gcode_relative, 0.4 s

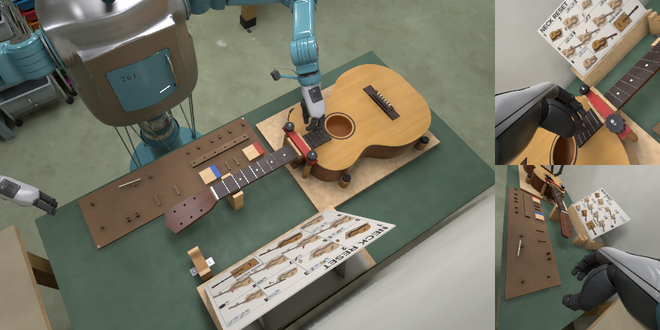R 366 -401 204, 0 0 -100, 77 64 0, 41, tips 15 19 125, 24 74 126, 6 74 125. L 512 361 184, 0 0 -100, -100 7 0, 8, tips 15 -35 125, 24 -58 125, 6 -59 125. Base. Camera 922 -108 1089, -38 23 -89, 52 86 0

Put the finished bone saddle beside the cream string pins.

T2 G91 G1 X-28.3 Y-83.0 Z1.9 A0.0 B-0.1 C-13.8 S8.3
